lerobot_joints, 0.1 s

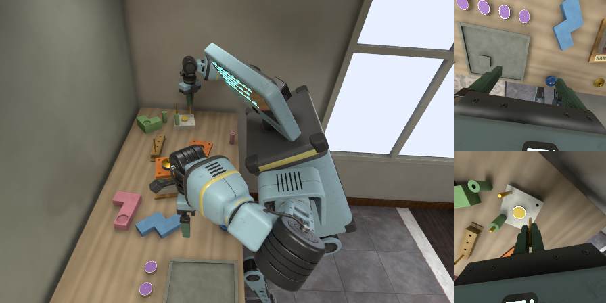R joints 129 74 -89 88 93 -99 54, 493 -516 950, 0 1 -100, -64 -77 -1, 7. L joints 15 124 38 126 127 -85 50, 365 296 1058, 0 0 -100, 0 -100 0, 110. Torso joints 358. Base. Camera 275 786 1717, 0 -77 -64, -100 -5 7
{"right_j1.pos": 129.0, "right_j2.pos": 74.0, "right_j3.pos": -89.0, "right_j4.pos": 88.2, "right_j5.pos": 92.6, "right_j6.pos": -99.0, "right_j7.pos": 54.4, "right_grip.pos": 6, "left_j1.pos": 14.8, "left_j2.pos": 124.0, "left_j3.pos": 38.0, "left_j4.pos": 126.2, "left_j5.pos": 126.9, "left_j6.pos": -84.6, "left_j7.pos": 50.5, "left_grip.pos": 100, "t1.pos": 358.2, "forward.pos": 0.0, "left.pos": 0.0, "turn_left.pos": 0.0}

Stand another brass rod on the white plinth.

{"right_j1.pos": 126.7, "right_j2.pos": 75.0, "right_j3.pos": -89.1, "right_j4.pos": 84.7, "right_j5.pos": 91.1, "right_j6.pos": -96.7, "right_j7.pos": 49.8, "right_grip.pos": 0, "left_j1.pos": 14.8, "left_j2.pos": 124.0, "left_j3.pos": 38.0, "left_j4.pos": 126.2, "left_j5.pos": 126.9, "left_j6.pos": -84.6, "left_j7.pos": 50.4, "left_grip.pos": 100, "t1.pos": 358.2, "forward.pos": -0.2, "left.pos": 0.0, "turn_left.pos": 0.0}
